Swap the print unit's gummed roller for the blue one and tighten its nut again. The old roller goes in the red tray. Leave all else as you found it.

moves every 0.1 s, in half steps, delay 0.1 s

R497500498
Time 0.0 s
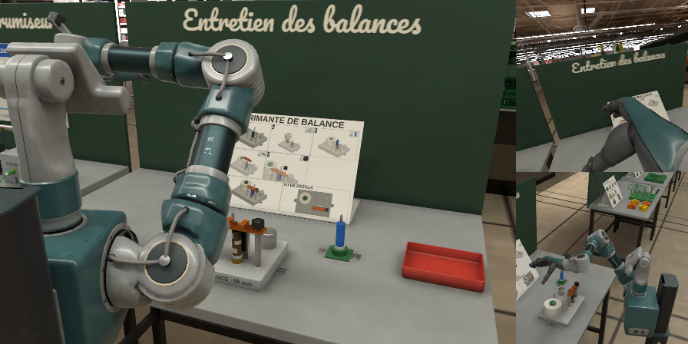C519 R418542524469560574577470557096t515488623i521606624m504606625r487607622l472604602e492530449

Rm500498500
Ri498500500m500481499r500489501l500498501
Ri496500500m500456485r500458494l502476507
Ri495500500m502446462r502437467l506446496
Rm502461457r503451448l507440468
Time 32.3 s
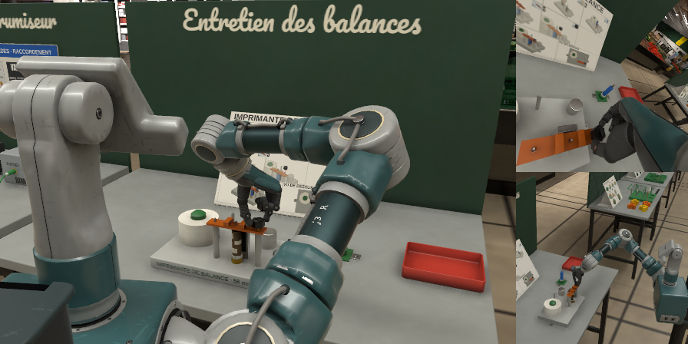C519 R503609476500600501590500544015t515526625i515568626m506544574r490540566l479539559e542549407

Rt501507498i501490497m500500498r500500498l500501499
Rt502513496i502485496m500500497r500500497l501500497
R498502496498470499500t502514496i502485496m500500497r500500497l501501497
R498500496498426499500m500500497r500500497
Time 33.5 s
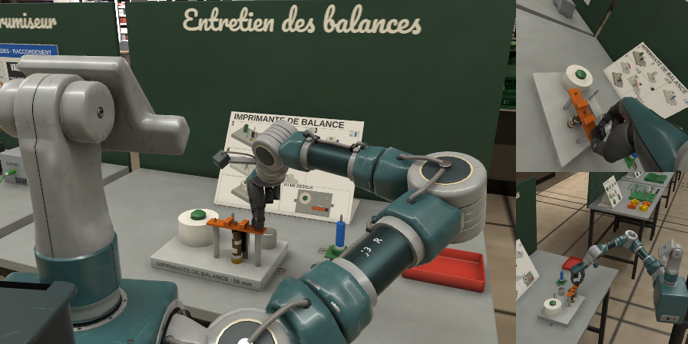C519 R503610476500600500472500596012t516528624i515566626m507544565r490541557l478541552e565562392

R498494499502484501500t500499500i500501500m500500502
R498494499500532500500t500499500
R498496499500570500500t500499500i500502500
R497498498500592500500t500498500i500502500
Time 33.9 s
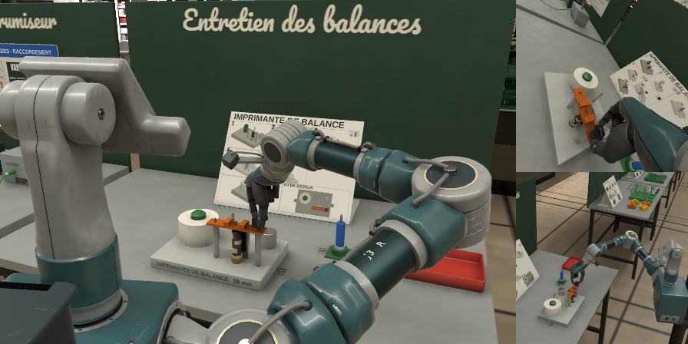C519 R503609476500600500473500596015t517525625i515568626m507544566r490540559l478540553e566563391

R497500498500602500500t500495500i500506500m500500501r500500502l501500501e449450532
R496500500498608499500t499496500i500504500m500500504r500500503l500500503
R496500500498612499500m500500506r500500504l500500503e418456555
R498502499498614499500t499506500i500493500m500500506r500500506l500499505
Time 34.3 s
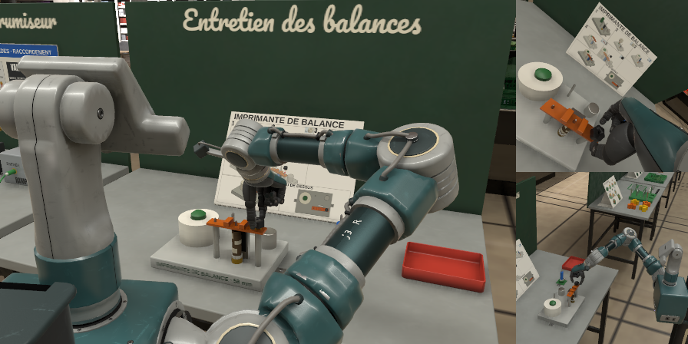C519 R503609476500600500545500589022t516521624i515573626m507544569r490540561l478540555e556553397

R498500499498614499500t499506500e407478557
R497500498498594499500t499506500i500493500
R497502498499550497500t500500499i500492500
R498504496498516499500t501504499i501493498
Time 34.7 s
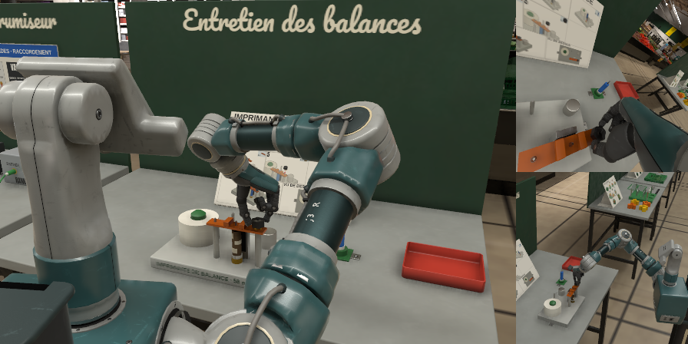C519 R503609477500600501593500537014t515526625i515568626m507544574r490540566l478539560e539548408

Rt501509498i501488496m500500498r500500498l501501498
R496502495498478499500t501516496i502485494m500500497r500500497
R495500497500434500500m500500497r500500497l501501497
R498500496500400500500m500500497r500500497e580512451
